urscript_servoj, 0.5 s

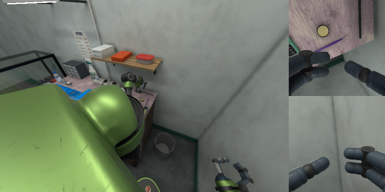R joints -13 -21 134 74 -50 26, 490 -21 824, 93 36 7, 36 -93 0, 20, tips 0 -19 129, 12 18 131, -12 18 131. L joints 65 30 103 45 -89 148, 431 691 784, 34 1 -94, 91 23 33, 20, tips 0 19 130, 12 -18 131, -12 -18 131. Torso joints 440. Base. Head 59 41. Camera 75 74 1343, 39 64 -66, 86 -52 0
servoj([-0.2296, -0.3601, 2.3418, 1.2868, -0.8810, 0.4519]) # right
rq_move(214) # right
set_thumb([0.000, -0.019, 0.129]) # right
set_index([0.012, 0.018, 0.131]) # right
set_middle([-0.012, 0.018, 0.131]) # right
servoj([1.1356, 0.5254, 1.7969, 0.7830, -1.5508, 2.5782]) # left
rq_move(215) # left
set_thumb([0.000, 0.019, 0.130]) # left
set_index([0.012, -0.018, 0.131]) # left
set_middle([-0.012, -0.018, 0.131]) # left
set_torso([0.440])
set_base([0.000, 0.000, 0.0000])
set_head([1.0268, 0.7222])

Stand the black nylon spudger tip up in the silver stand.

servoj([-0.2268, -0.3598, 2.3408, 1.2892, -0.8819, 0.4509]) # right
rq_move(215) # right
servoj([1.1787, 0.7527, 1.1323, 0.8980, -1.3346, 2.5269]) # left
set_thumb([0.000, 0.020, 0.130]) # left
set_base([0.000, 0.000, -0.0001])
